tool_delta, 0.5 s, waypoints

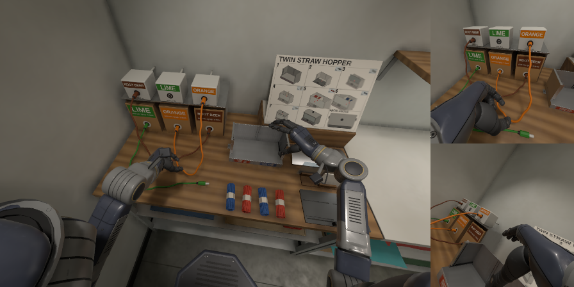R 233 471 408, -50 67 55, -34 -74 58, 96, tips 15 -12 123, 21 106 124, 4 106 125, -13 107 122, -28 104 102. L -134 503 320, 51 82 25, 44 0 -90, 15, tips 14 -26 125, 15 -68 125, 7 -43 74, -10 -41 66, -22 -39 60. Base. Camera 676, 0 77 64, 100 0 0

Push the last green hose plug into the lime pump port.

R501500500t500500500r500500500 L470549595482503526501t500500500i500500500m499500500r500500500l500500500 B500500500
